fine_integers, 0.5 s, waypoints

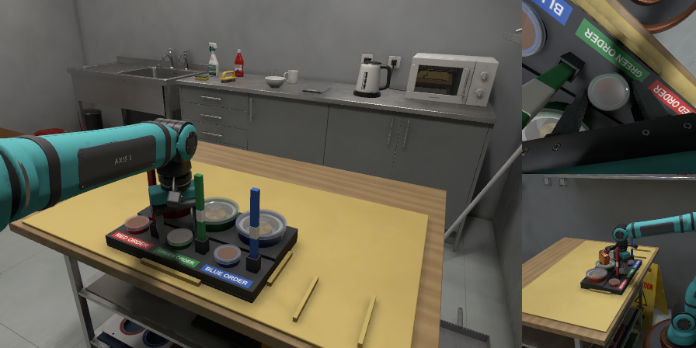R 426 20 69, -1 0 -100, -70 72 1, 67. Camera -148 -383 527, 86 31 -41, 35 -94 2
42614,2002,6870,11845,-29059,-85,6724

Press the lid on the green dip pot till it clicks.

42614,2002,8270,12050,-29004,-53,6724
